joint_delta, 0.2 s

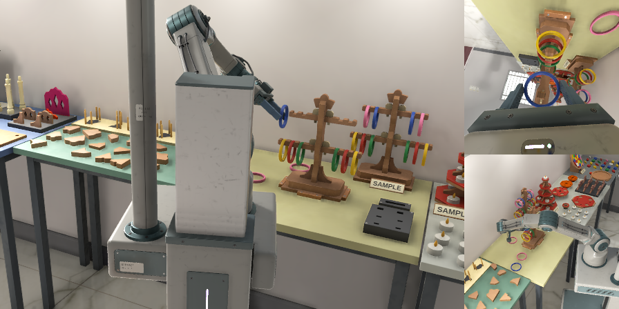R joints -29 51 -42 86 -21 76 102, 554 -138 231, -40 -73 -55, 92 -30 -26, 75. Torso joints 512. Base. Camera -1018 -86 692, 93 6 -36, 8 -100 4

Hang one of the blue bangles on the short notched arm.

R499501499500500499503496 B500500500
